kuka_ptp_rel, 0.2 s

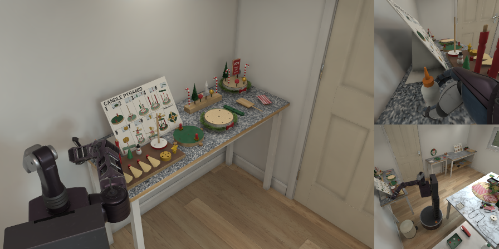R joints 89 7 -130 53 -127 70 -3, 712 -161 834, 74 -2 -67, -3 -100 0, 57, tips 13 4 105, 20 75 105, 5 75 105, -8 34 56, -17 33 50. Torso joints 585. Base. Camera -757 -119 1949, 78 -28 -57, -35 -94 -1

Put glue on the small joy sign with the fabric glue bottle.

PTP_REL {A1 -1.63, A2 -0.45, A3 1.69, A4 -2.89, A5 -1.15, A6 -0.54, A7 -1.61}
GRIP(57.9)
